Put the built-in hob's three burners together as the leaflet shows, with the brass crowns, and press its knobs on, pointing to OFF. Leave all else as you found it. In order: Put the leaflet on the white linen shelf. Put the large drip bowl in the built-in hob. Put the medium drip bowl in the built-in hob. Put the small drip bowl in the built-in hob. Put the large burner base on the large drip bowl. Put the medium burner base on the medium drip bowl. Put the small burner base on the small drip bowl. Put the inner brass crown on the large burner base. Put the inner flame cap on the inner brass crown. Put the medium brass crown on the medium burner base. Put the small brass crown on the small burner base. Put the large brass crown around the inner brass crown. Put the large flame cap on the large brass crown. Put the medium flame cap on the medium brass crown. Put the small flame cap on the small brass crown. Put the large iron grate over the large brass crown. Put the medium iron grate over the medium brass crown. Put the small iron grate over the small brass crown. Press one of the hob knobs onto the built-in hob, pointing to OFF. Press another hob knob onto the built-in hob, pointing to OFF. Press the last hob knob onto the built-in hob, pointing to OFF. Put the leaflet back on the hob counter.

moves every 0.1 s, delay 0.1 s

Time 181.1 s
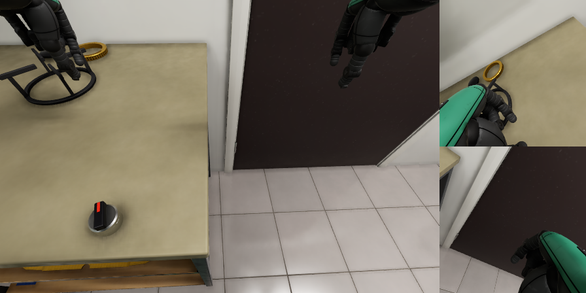C550 R549542327501600501516499599033t515513625i515580626m506544574r490540566l479539560e615517257 L439543326501600500524499403017t515476624i515431626m507456574r490460566l478461559e380514248

L504499491499505501500
hold
hold
hold
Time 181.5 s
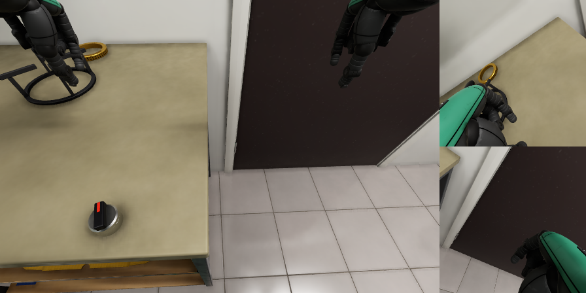C550 R549542327501600501516499599033t515513625i515580626m506544574r490540566l479539560e615517257 L440543323500600499519499402017t515476624i515431626m507456574r490460566l478461559e379514247

L498500510500498500500
L495501522500496500500
L493503535500495500500
L491504543500493500500e515495522
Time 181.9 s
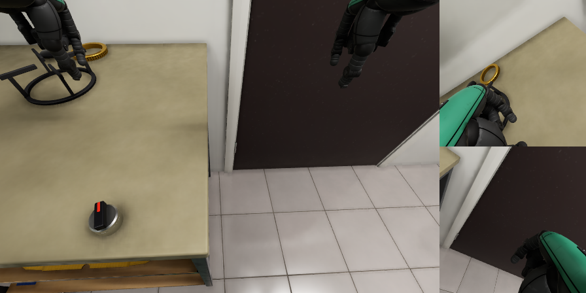C550 R549542327501600501516499599033t515513625i515580626m506544574r490540566l479539560e615517257 L438543332500600498524498403017t515476624i515431626m507456574r490460566l478461559e382514252

L490503548500492500500e518493524
L490503549501492500500e521494526
L490504550501492500500
L489503551501492501500
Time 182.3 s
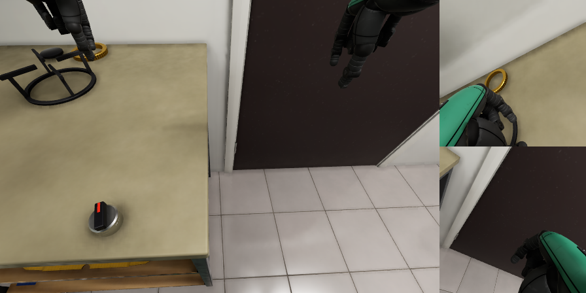C550 R549542327501600501516499599033t515513625i515580626m506544574r490540566l479539560e614517257 L434545353501600498535498406017t515476624i515431626m507456574r490460566l478461559e391512263

L489503551501492501500
L489503550501492500500
L490503548501492500500
L491502546502492501500e545500527
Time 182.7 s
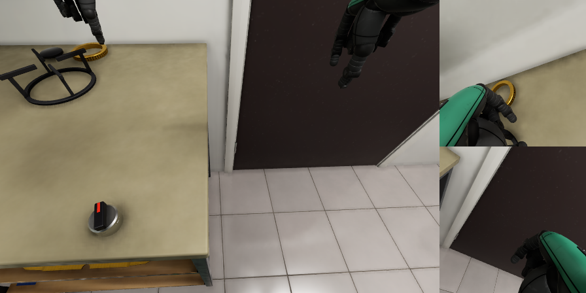C550 R549542327502600501516499599033t515513625i515580626m506544574r490540566l479539560e615517257 L430547377501600497547497412017t515476624i515431626m507456574r490460566l478461559e406513276

L493501537502494501500
L494500526502496501500
L497500514
L499499505501499500500
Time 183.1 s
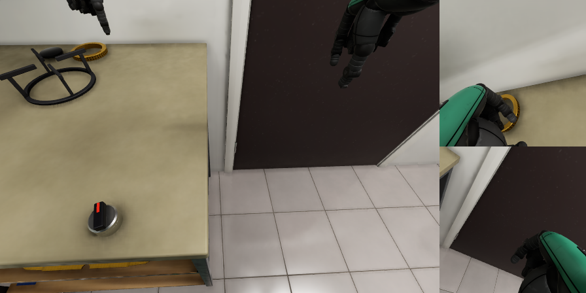C550 R549542327501600501516499599033t515513625i515580626m506544574r490540566l479539560e614517257 L428548386501600498551498414017t515476624i515431626m507456574r490460566l478461559e421513283

hold
hold
B500501500
B500510500
B500525501
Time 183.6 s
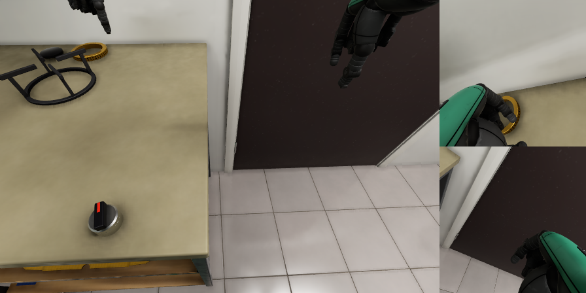C550 R549542327501600501516499599033t515513625i515580626m506544574r490540566l479539560e613517257 L428548386501600498552498414017t515476624i515431626m507456574r490460566l478461559e420513283

B499539501
B499544501
B500538501
B500524500
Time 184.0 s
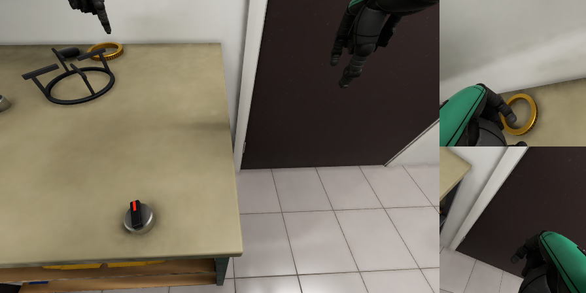C550 R550541327502600501515499599033t515513625i515580626m506544574r490540566l479539560e614517257 L428548386501600499552498415017t515476624i515431626m507456574r490460566l478461559e421513283

R506502501500500501500 L506499500500500501500
hold
R504500499
hold
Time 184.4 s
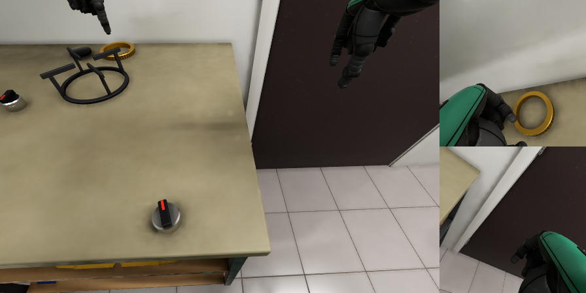C550 R549542327501600501516499599033t515513625i515580626m506544574r490540566l479539560e614517257 L428548386500600499552499414017t515476624i515431626m507456574r490460566l478461559e421513283

hold
hold
L501499500
hold
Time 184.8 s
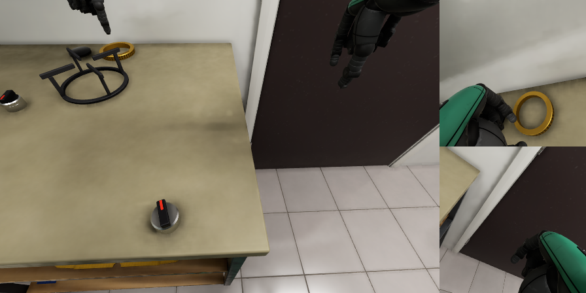C550 R549542327501600501515499599033t515513625i515580626m506544574r490540566l479539560e615517257 L428548386501600499552498415017t515476624i515431626m507456574r490460566l478461559e421513283

hold
hold
L500510504
L500521508
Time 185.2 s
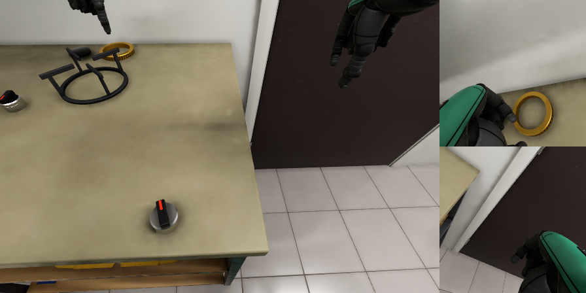C550 R549542327501600501515499599033t515513625i515580626m506544574r490540566l479539560e615517257 L428548386501600499552499415017t515476624i515431626m507456574r490460566l478461559e422514283

L500533511
L499538512
L500536507
L501528502
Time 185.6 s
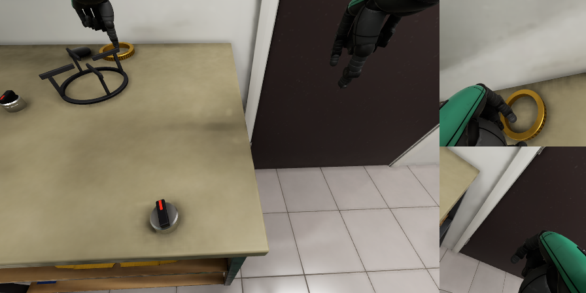C550 R549542327501600501515499599033t515513625i515580626m506544574r490540566l479539560e615517257 L428563391501600498552498415017t515476624i515431626m507456574r490460566l478461559e426521286

L504516494
L508507488
L509501483
L511501482e479493492
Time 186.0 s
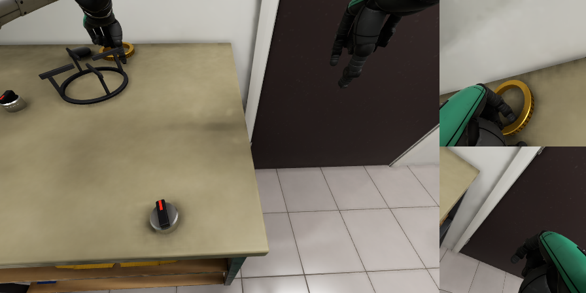C550 R549542327501600501515499599033t515513625i515580626m506544574r490540566l479539560e615517257 L430569388500600499552499415018t515476624i515429626m507456574r490460566l478461559e418523284

L512501481499500500500
L512501481
L511501481i500504499
L510501483i501505499
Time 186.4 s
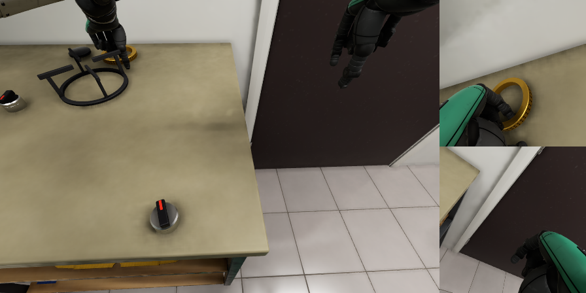C550 R549542327501600501515499599033t515513625i515580626m506544574r490540566l479539560e615517257 L435569380500600499552499415019t515476624i515427626m507456574r490460566l478461559e411520280

L506501489i501506499
Lt500501500
L501501499i500505499
hold
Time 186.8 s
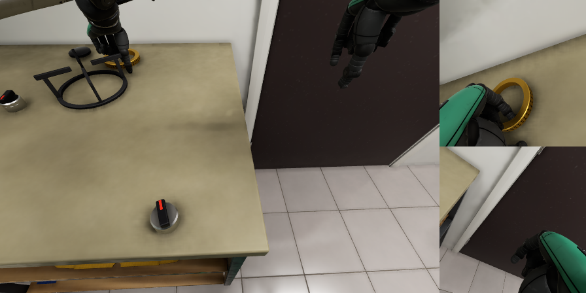C550 R549542327501600501515499599033t515513625i515580626m506544574r490540566l479539560e615517257 L437569376500600499552499415018t515476624i515429625m507456574r490460566l478461559e409520279

L500499500
L499491502
L498480504
L499465502i500501500
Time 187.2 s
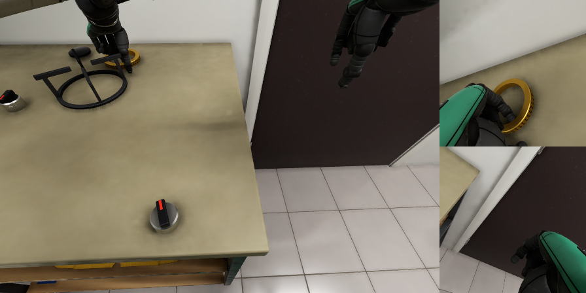C550 R549542327501600501515499599033t515513625i515580626m506544574r490540566l479539560e615517256 L437566377500600498552498415017t515476624i515433625m507456574r490460566l478461559e410519279

L499457500i500498501e507482500
L500460499e507481499
L500470500
L499485500i500499500
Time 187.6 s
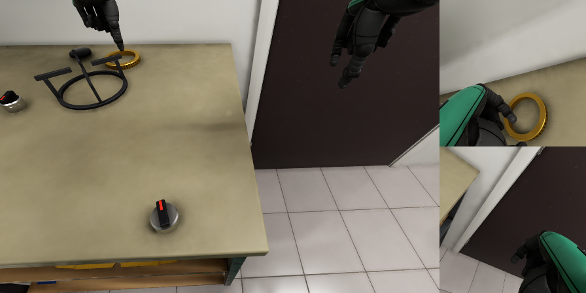C550 R549542327501600501515499599033t515513625i515580626m506544574r490540566l479539560e615517257 L436551377500600498552499415018t515476624i515431625m507456574r490460566l478461559e413512280

L500495500
L500499500
hold
R499499501t500503500i500497500 L502499500t500503500i500497500
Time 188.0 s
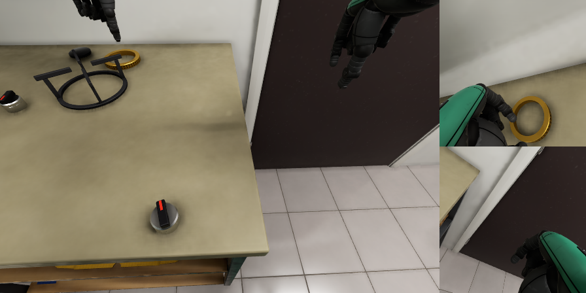C550 R549542327501600501515499599033t515513625i515580626m506544574r490540566l479539560e615517257 L436548377500600498552498415018t515476624i515430625m507456574r490460566l478461559e413512279

R494500509500499502500t500505500i500495500 L508499502501503498500t500504500i500496500
R487501518500498504500t500505500 L516500504503506496500
R480502529501498505500i500496499 L525500507504510493500
R474502537501497507500t501510498i501490498m500500498r500500498l500501498 L531500509504512491500
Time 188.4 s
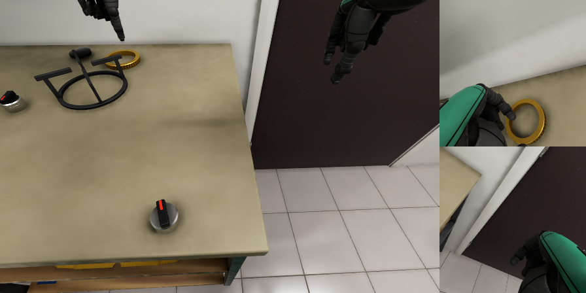C550 R546542332498600501514500599027t515518625i515575626m506544574r490540566l479539560e611517262 L441548379504600501547499412023t515480624i515426625m507456574r490460566l478461559e413513280

R471503541501497508500t500501500i499500500m500500501r500501500l501500500 L535499510504514490500
R470503543502497508500i500502501m500500501r500500501e476501525 L536499511504514489500
R470503543502497508500r500500501l500500501e474500524 L536499511504514489500
R470502543502497508500e472501523 L535500511503514489500
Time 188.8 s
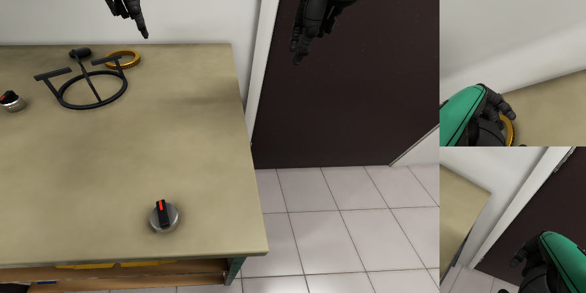C550 R533543350487599501509500600023t515520625i515573625m506544574r490540566l479539559e600517273 L457547383520598504528498404024t515480624i515426625m507456574r490460566l478461559e417516282

R470502543501496509500 L534499511502514489500
R470502543501496509500 L533499510502513490500
R470504543501497509500 L527500508502510492500
R470503543501497508500 L519500506501507494500
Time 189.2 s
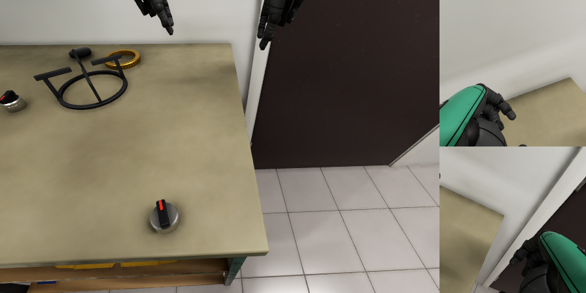C550 R520545369475597500504500600024t515519625i516574626m506544574r490540566l478539560e585519283 L472548388535594501507498400024t515480624i515426625m507456574r490460566l478461559e426520286

R470502543502497508500 L510500503500504496500
R472502540502497508500
R477502532501498507500
R483501523501499505500
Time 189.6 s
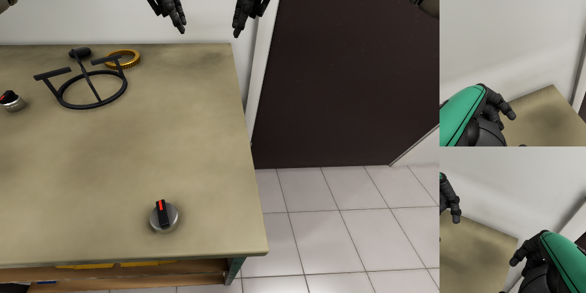C550 R508547386465594499499500600024t515519625i516574626m506544574r490540566l478539560e564521290 L476548389540592499502498400024t515480624i515426625m507456574r490460566l478461559e429521286

R492500513
hold
hold
hold
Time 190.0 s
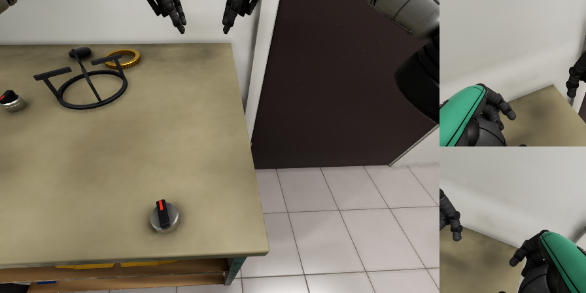C550 R504547390462592500498500600024t515519625i516574626m506544574r490540566l478539560e558521290 L476548389540592499502498400024t515480624i515426625m507456574r490460566l478461559e429521286

R500499500
hold
B500503500
B500512500
B500525500
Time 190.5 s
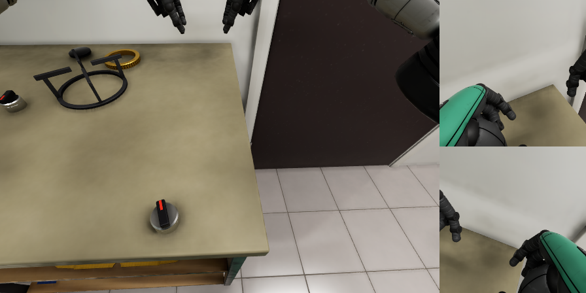C550 R504547391462592500498499600024t515519625i516574626m506544574r490540566l478539560e556521290 L476548389539592499502498400024t515480624i515426625m507456574r490460566l478461559e427521286

B501539500
B501550500
B501557500
B500561500
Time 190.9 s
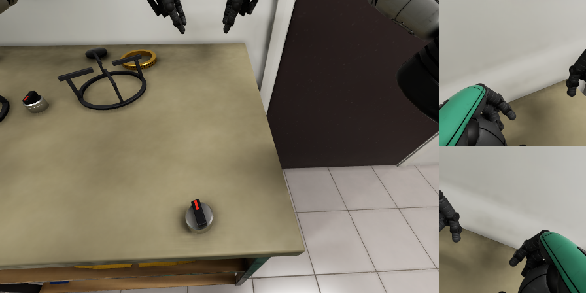C550 R504547391462592500498499600024t515519625i516574626m506544574r490540566l478539560e555521290 L476548389539592499502498400024t515480624i515426625m507456574r490460566l478461559e425521286

R500499499 B501563500
B501561500
B501557500
B500550500
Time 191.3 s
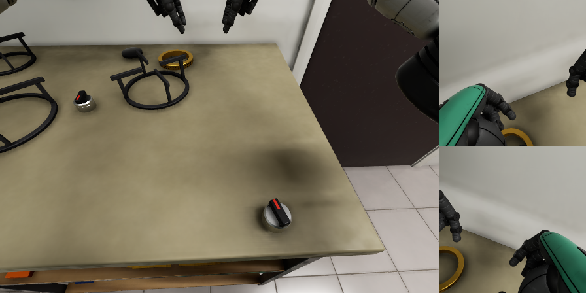C550 R504547391462593500498499600024t515519625i516574626m506544574r490540566l478539560e556521290 L476548389540592499502498400024t515480624i515426625m507456574r490460566l478461559e426521286

B500540500
B500527500
B501514500
hold
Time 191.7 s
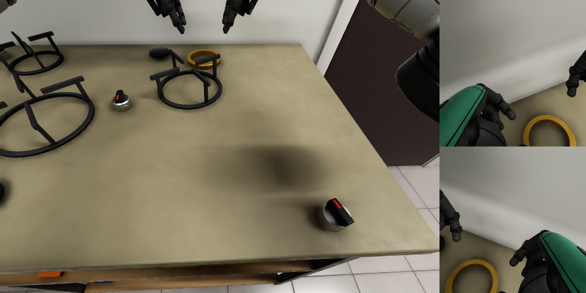C550 R505547391462593500498499600024t515519625i516574626m506544574r490540566l478539560e559521290 L476548389540592499502498400024t515480624i515426625m507456574r490460566l478461559e429521287

hold
hold
hold
hold
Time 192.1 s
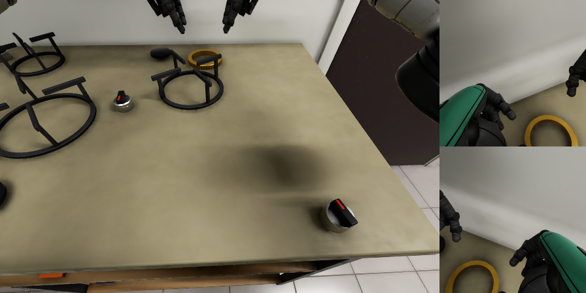C550 R504547391462592500498499600024t515519625i516574626m506544574r490540566l478539560e558521290 L476548389539592499502498400024t515480624i515426625m507456574r490460566l478461559e428521286

hold
hold
hold
hold
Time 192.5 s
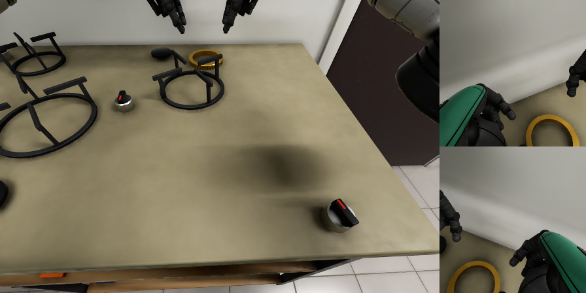C550 R504547391462592500498499600024t515519625i516574626m506544574r490540566l478539560e558521290 L476548389540592499502498400024t515480624i515426625m507456574r490460566l478461559e428521286

R500501499 L500501499
R500510499 L500510499
R501521500 L500521499
R501532500 L499532499
